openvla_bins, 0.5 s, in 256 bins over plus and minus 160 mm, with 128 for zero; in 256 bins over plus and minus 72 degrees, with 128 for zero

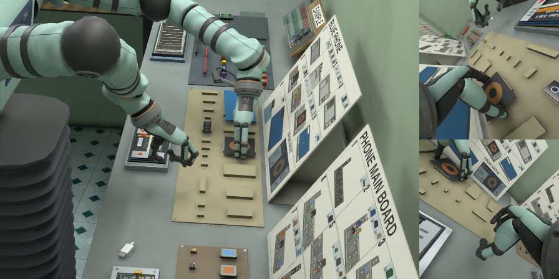R -78 54 1452, -6 85 52, 98 16 -15, 26, tips 13 13 91, 13 66 92, 5 37 63. L 69 12 1616, -5 86 50, 4 -50 86, 75, tips 13 4 104, 17 -84 106, 3 -84 105. Base. Camera 853, 5 -86 -52

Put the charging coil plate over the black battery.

128 128 128 128 128 128 83 128 128 128 128 128 128 128 128 128 128 128 128 128 128 128 184 128 127 128 128 131 129 128 130 128 128 128 128
